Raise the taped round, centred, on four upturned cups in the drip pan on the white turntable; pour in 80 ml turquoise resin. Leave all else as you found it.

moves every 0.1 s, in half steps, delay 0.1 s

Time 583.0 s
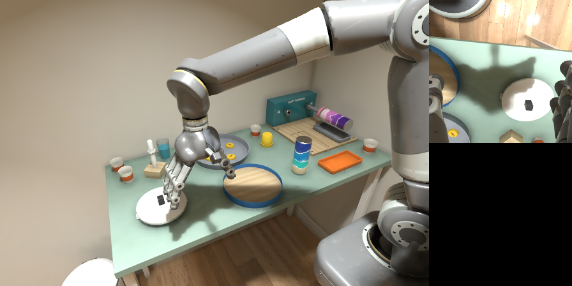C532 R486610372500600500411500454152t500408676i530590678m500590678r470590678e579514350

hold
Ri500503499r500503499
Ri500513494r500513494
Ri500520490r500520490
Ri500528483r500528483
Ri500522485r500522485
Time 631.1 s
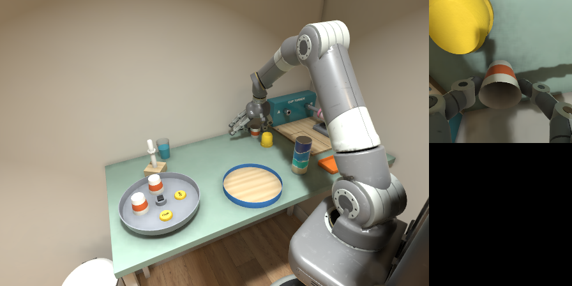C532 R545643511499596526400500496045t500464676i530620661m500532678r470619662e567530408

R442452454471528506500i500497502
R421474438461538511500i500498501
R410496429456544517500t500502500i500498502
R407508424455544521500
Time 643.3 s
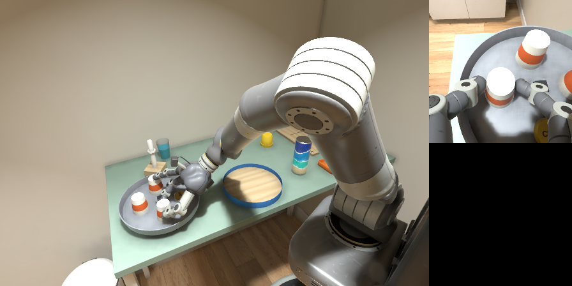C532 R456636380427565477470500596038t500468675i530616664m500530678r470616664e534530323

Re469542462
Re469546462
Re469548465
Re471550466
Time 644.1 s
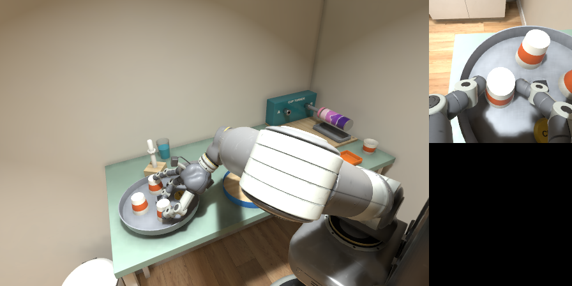C532 R456637379427565477470500596038t500468675i530616664m500530678r470616664e521551306

Rt500498500m500502500
R500498500t500497500m500503500
R500486500t500496500m500505500
R500462500t500492500i500502498m500508500r500502498
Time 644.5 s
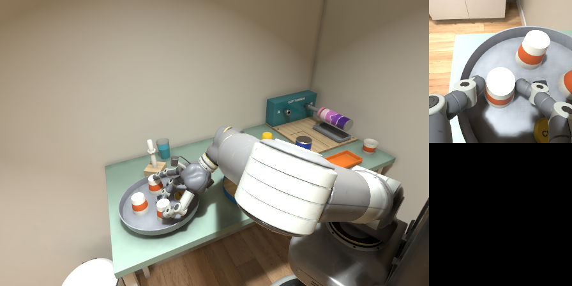C532 R456636379427565477470500596042t500466676i530616664m500531678r470616664e520553305

R500434500t500490500i500505496m500510500r500505496e531476490
R500406500i500507495r500507495e537474485
R502386501i500506495r500506495e537476482
R506376502r500504497e537472488
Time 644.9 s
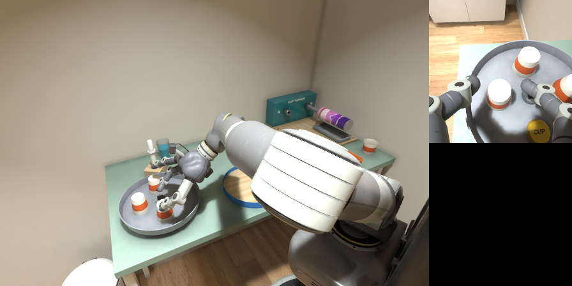C532 R456623379427565477471500596059t500458676i530621660m500541678r470621660e526549303

R525392517498502499500i500501499
R559418539498504499500i500503497r500504496
R586450557500506500500i500503497r500502498
R599482566500508500500i500505496
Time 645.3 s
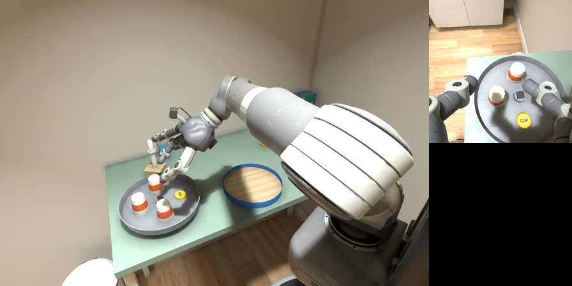C532 R463599383427565479473501596063t500456676i530621661m500542678r470624658e535540303

R605500568500510497500r500503497
R608504571500510497500i500505496
R608504571500508497500i500504496
R607504570500508497500i500502498
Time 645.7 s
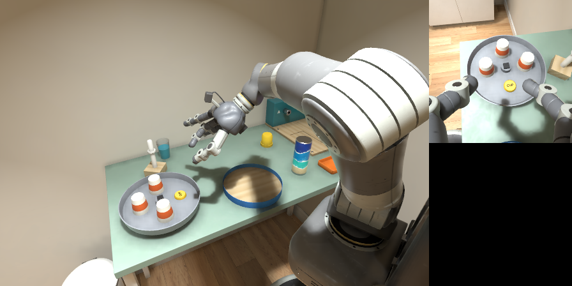C532 R485597398426565484480501598063t500456676i530623659m500542678r470622659e542529313

R607504570500510497500
R608504568500510497500
R607504570503508497500
R608504571503508497500
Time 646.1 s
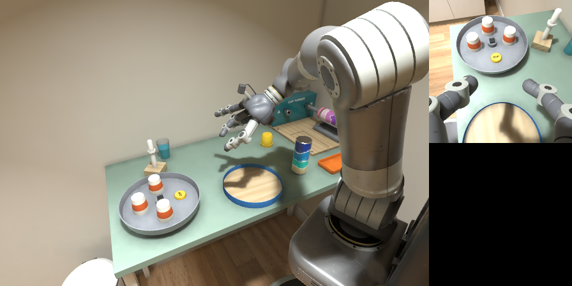C532 R509597414426566489487501599063t500456676i530625657m500542678r470622659e549520328

R607504570501512496500e554472569
R608504568501514496500e556476560
R610504562501520496500e546484551
R611506558500528494500e531490535
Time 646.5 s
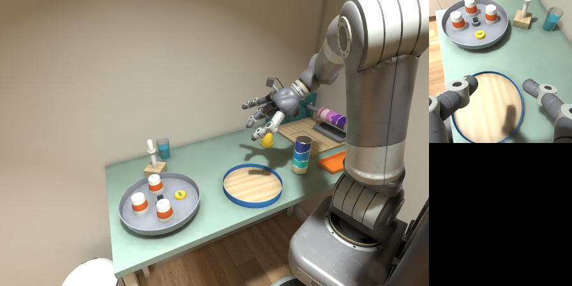C532 R532598429426567496495501600063t500456676i530625657m500542678r470622659e561513344

R612508551499536492500e513496522
R615510548501544490500e494502510
R615510542499554489500e473506503
R613512535498564490500e455510500
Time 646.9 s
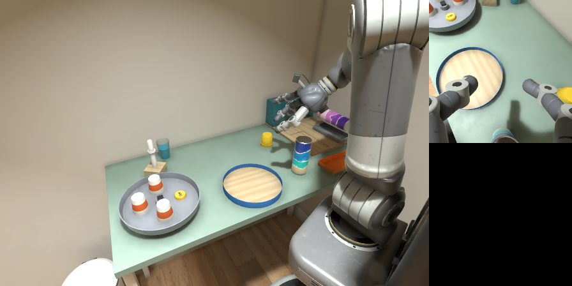C532 R558600441430570514521501598063t500456676i530625657m500542678r470622659e566512350

R610514530496570489500e442516499
R605516526495572488500
R595514522494568489500
R579512519494558492500e448518513
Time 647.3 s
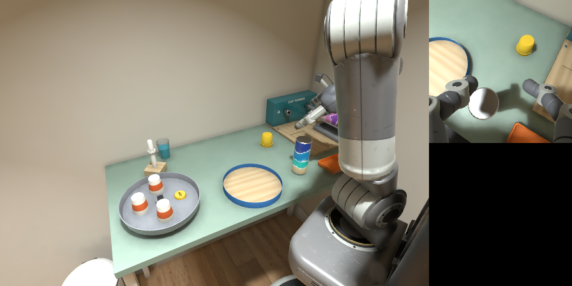C532 R582603448450576542566502575063t500456676i530625657m500542678r470622659e556514351

R571512517492552493500e458516514
R573512517492556493500e447524530
R585514521491564492500
R594516527490572494500
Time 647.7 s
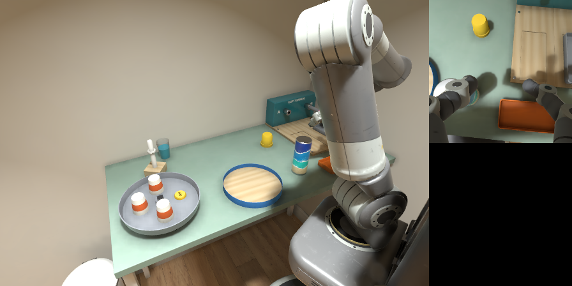C532 R600606452474580554591502541063t500456676i530625657m500542678r470622659e546518355

R600516529490574496500
R598514528489572498500
R595514528490570499500
R592516528490568499500
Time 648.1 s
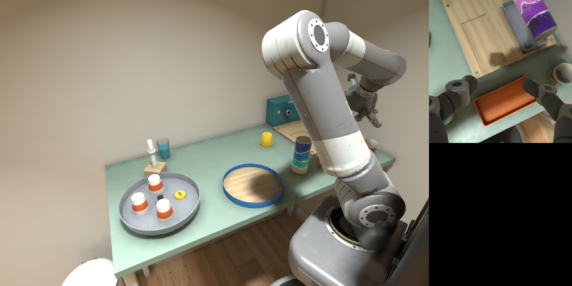C532 R622609458504585552599502489063t500456676i530625657m500542678r470622659e537525372

R592518528490568502500e498548608
R592518528489568504500e528526589
R594516527490566505500e549514578
R592520528493564505500e560512577
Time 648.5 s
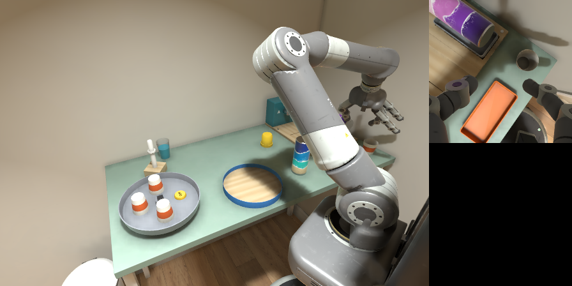C532 R643612463525590536581501441063t500456676i530625657m500542678r470622659e539533394

R581546526495558503500e556524581
R565572520497546503500e541546587
R538576512499526502500
R513562503
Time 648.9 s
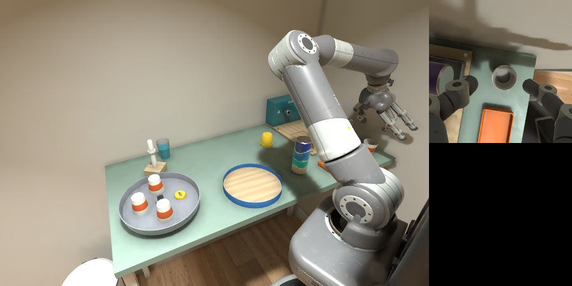C532 R661621468533592519549500413063t500456676i530625657m500542678r470622659e550539412

R498536499
R498514499
R499504502500500500500
hold
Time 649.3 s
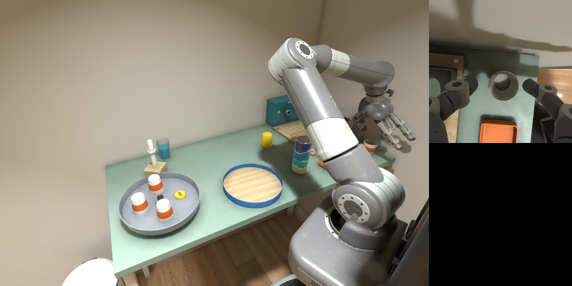C532 R662630469534592518546500411063t500456676i530625657m500542678r470622659e551542416

R500502500
R500514494500494500500
R499532489500486500500
R498544487500486500500
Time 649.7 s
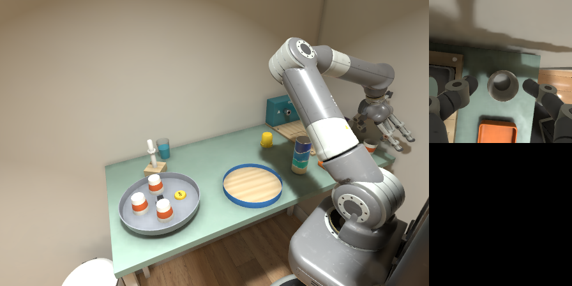C532 R662632468533592519549500413063t500456676i530625657m500542678r470622659e552542416

R497550492500490500500
R498550496500494500500
R500542497
R500524500
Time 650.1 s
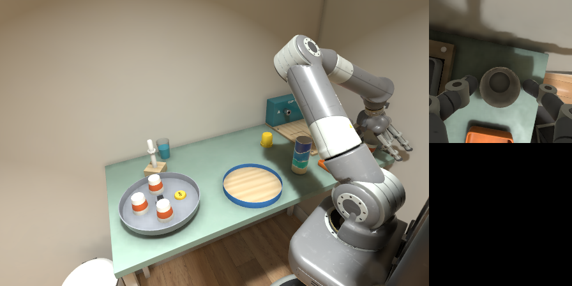C532 R662643466532593521555500416063t500456676i530625657m500542678r470622659e555541417

hold
hold
hold
Rt500507500m500492500r500502498
Rt500512500m500488500
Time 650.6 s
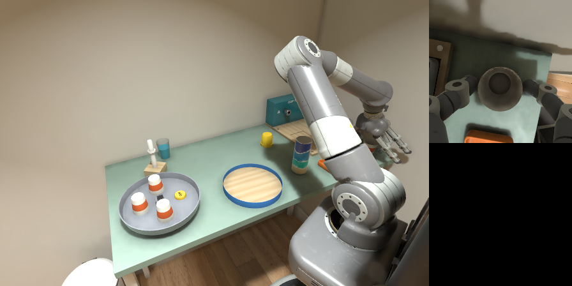C532 R662645466532592521555500416063t500456676i530625657m500542678r470622659e556542418

Rt500512500m500488500
Rt500502500i500499501m500497499
Rt500501500i500495504m500497499r500501499
Ri500494505r500499500
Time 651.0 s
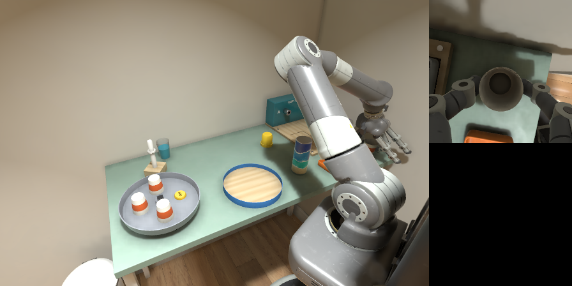C532 R662645466532592521555500416046t500464676i530625657m500534678r470621660e556542418

R500490500t500503500i500494505m500496500
R500468500i500495504r500500499
R493440499500496500500
R479414500497490503500m500497499r500504497
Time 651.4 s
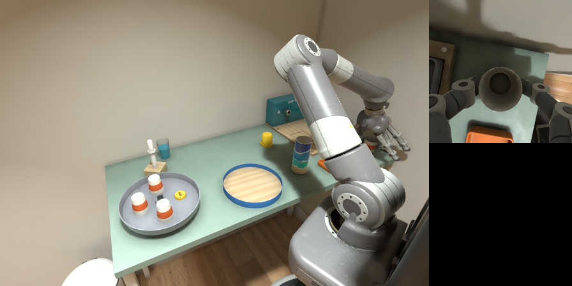C532 R662640466532592521555500416045t500465676i530618663m500532678r470615665e555541416

R452416503495476506500
R415448505489458509500
R390478507482446511500
R377494509479442511500
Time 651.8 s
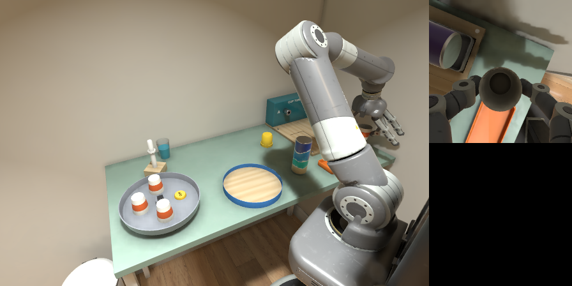C532 R648626467522595522573499432044t500465676i530617664m500532678r470619662e553531404

R374502509479440508500
R374504509478440507500
R374504509478440504500
R373504511479440503500
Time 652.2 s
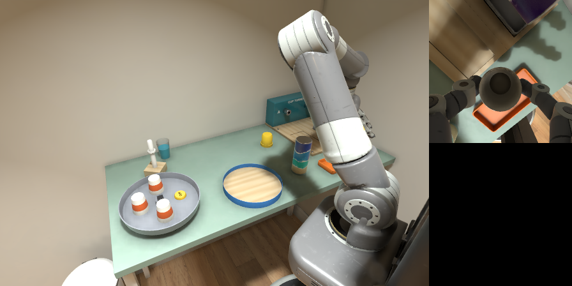C532 R620626469510599513595495471044t500465676i530617664m500532678r470619662e551525392

R372504510477440501500
R372504510477442499500
R373504511478442494500
R372504510480442493500
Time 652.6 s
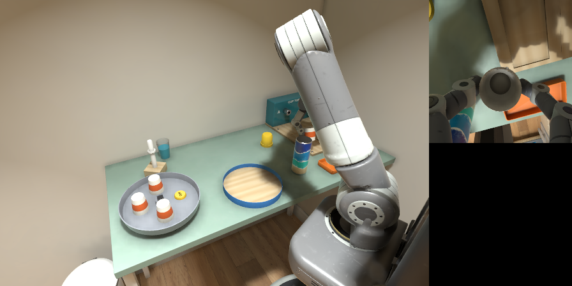C532 R592627471508600501598492517043t500465676i530616664m500532678r470619662e547525387

R370504508481442491500
R371504507484442488500
R371504507485444487500e450528493
R371504507486444485500
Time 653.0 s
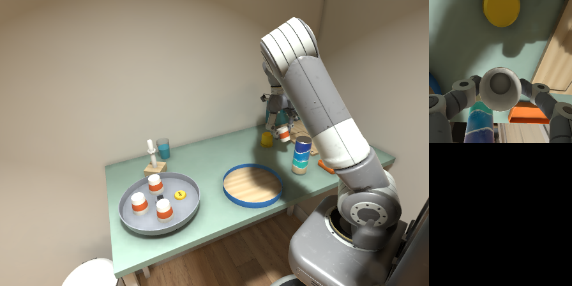C532 R564627472519598493580489559043t500465676i530616664m500532678r470619662e539528384

R370506508488442484500
R371506507490442481500
R371506504493444481500
R370506503496444480500
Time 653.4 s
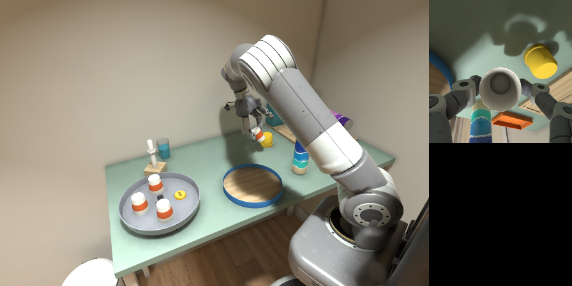C532 R536628474535594496545486588043t500465676i530616664m500532678r470619662e527536383

R381518502497448482500
R400544502500456484500
R431560503501470490500
R469562502501486496500
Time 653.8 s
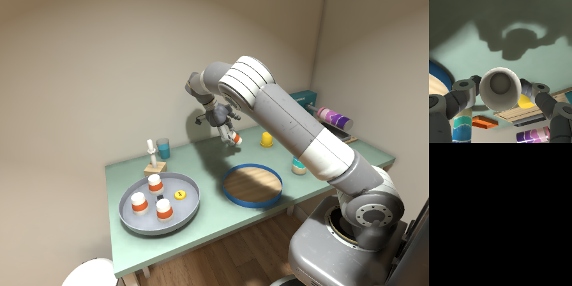C532 R511635475547588510508485598043t500465676i530616664m500532678r470619662e516545380

R493554502
R493540502
R486528501
R483522501
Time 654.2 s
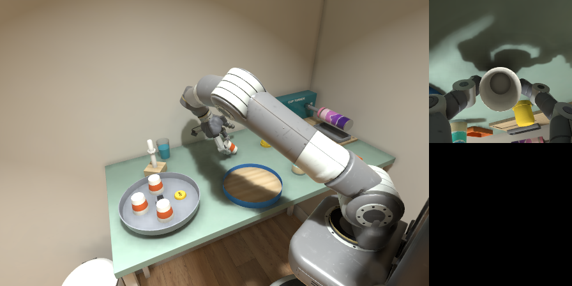C532 R508645475547587512505484599043t500465676i530616664m500532678r470619662e512551381

R486516501t500502499i500499501
R492506501m500498500
hold
hold
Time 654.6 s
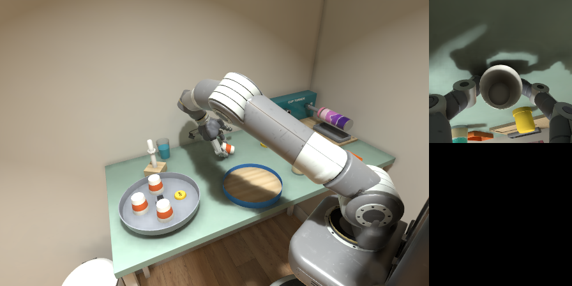C532 R505648475547587512505484599041t500466676i530616664m500531678r470619662e510554382

hold
Rm500499500
R500498500t500501500m500499500
R500496500t500498500m500501500
R502496501500500503500t500497500m500503500
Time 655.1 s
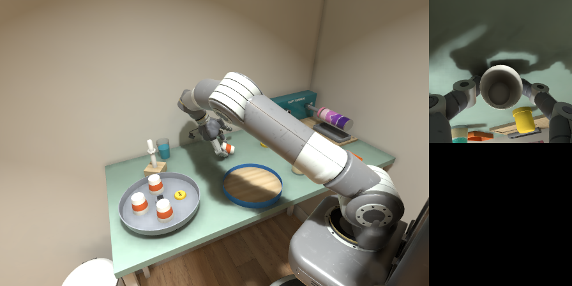C532 R505648475547588512505484599042t500466675i530616664m500531678r470619662e510554382

R503498500499498513500t500495500m500504500e512480492
R506498500502496525500t500493500i500502498m500508500r500501499
R508494499503492542500t500494500i500505496r500503497
R510496498502490558500i500507494r500504496
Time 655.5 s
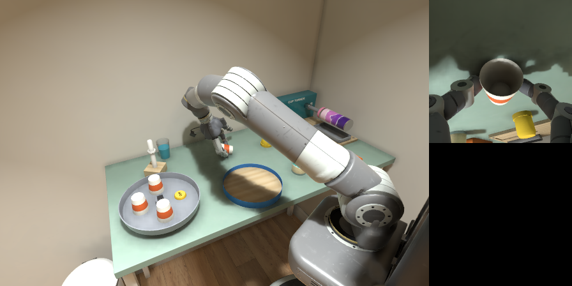C532 R505648475538592513505484599050t500462675i530616664m500536678r470619662e513549380

R513498498503490564500i500506495
R513500498503490566500i500505496
R511500499503492561500t500499500
R513498501502494552500e590460525
